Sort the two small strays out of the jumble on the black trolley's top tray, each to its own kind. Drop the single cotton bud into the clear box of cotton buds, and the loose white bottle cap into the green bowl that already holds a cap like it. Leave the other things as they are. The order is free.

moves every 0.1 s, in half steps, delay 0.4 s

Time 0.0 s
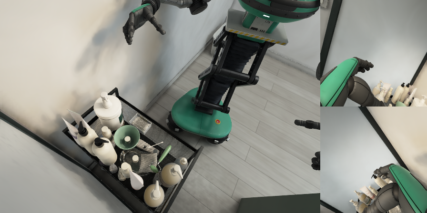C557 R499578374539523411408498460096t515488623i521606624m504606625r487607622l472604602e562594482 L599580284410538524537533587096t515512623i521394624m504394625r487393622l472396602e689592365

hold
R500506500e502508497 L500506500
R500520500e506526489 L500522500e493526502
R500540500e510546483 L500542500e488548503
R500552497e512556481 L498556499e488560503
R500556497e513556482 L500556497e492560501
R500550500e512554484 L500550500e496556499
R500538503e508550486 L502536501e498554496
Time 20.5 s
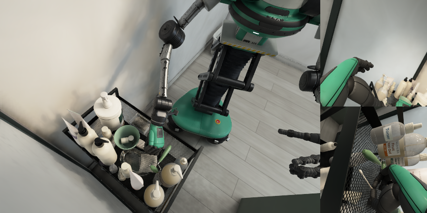C557 R505672304448583478538500408000t517538606i519553608m507543574r490540566l479539560e526603415 L599595284410538524537533587096t515512623i521394624m504394625r487393622l472396602e686611365

R498502503m500500497r500500497l501501497
R498500503m500500497r500500497
R498494503m500500497r500500497l500500498
R498486503m500500497r500500497l500500498
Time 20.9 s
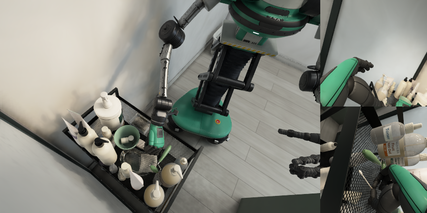C557 R505672304448583478538500408000t517538606i519553608m507543573r490540565l479539558e526603415 L599595284410538524537533587096t515512623i521394624m504394625r487393622l472396602e686611365

R495472506t500503499i500497499m500500497r500501498
R493462512500504500500t500502499m500501499l500501499
R488456523497512500500r500501500l500501500
R486458532496520502500m500500501l500500501
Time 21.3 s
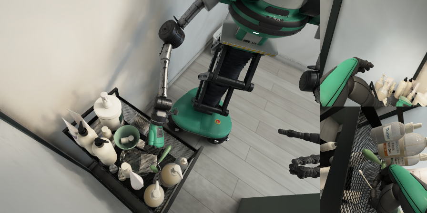C557 R505672305448583479538500408000t518538606i519553608m507544569r490540561l479540555e526602415 L599595284410538524537533587096t515512623i521394624m504394625r487393622l472396602e686611365

R482466537493528502500r500501501
R482472537492534504500
R480478537491540506500t501504498
R478480539491542506500i501497498
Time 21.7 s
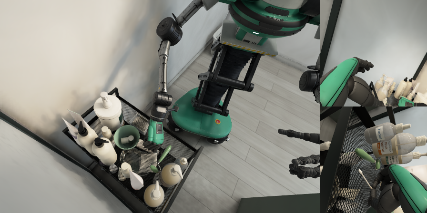C557 R504666307448583480535499406000t517538607i519552608m507544566r490541559l479540554e523601419 L599595284410538524537533587096t515512623i521394624m504394625r487393622l472396602e686611365

R478486543491542506500i501496498m500500499r499500499l500501499
R478488543491540506500t500505498r499500498
R478492543492540504500m500501498l500501498
R477492540492540504500r500501499
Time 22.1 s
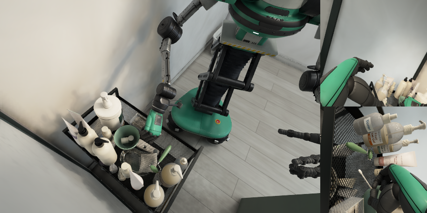C557 R500659315442581487514494401000t517538607i519552608m507544567r490542560l478540555e525605427 L599595284410538524537533587096t515512623i521394624m504394625r487393622l472396602e686611365

R479496542492540504500i501496497r500501499
R477496540491540506500
R478500539492536504500
R482502534492532504500
